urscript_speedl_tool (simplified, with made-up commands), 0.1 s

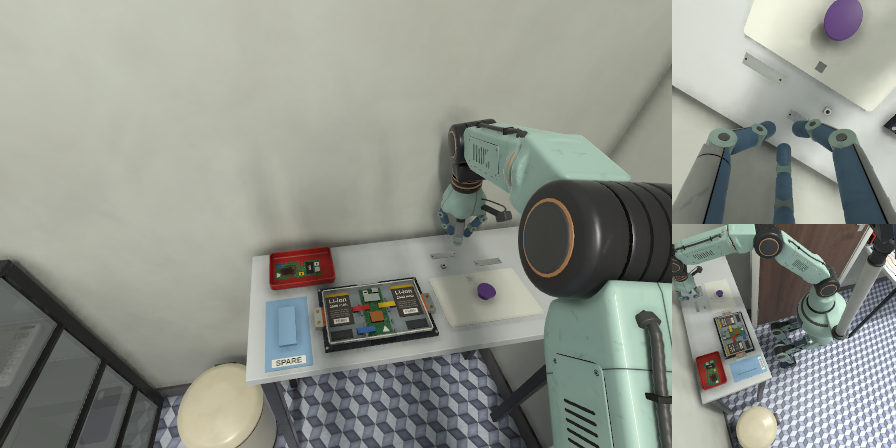R 296 525 525, 17 98 2, -97 17 -15, 23, tips 0 -19 146, 17 10 146, -17 9 146. Base. Camera 1389, 0 68 73, 100 0 0

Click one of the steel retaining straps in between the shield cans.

speedl(in_tool([0.067, -0.158, 0.025, 0.00, 0.00, 0.00]), a=5)
rq_move(215)
set_thumb([0.000, 0.000, 0.000])
set_index([0.000, 0.000, 0.000])
set_middle([0.000, 0.000, 0.000])
set_base([0.000, 0.000, 0.00])
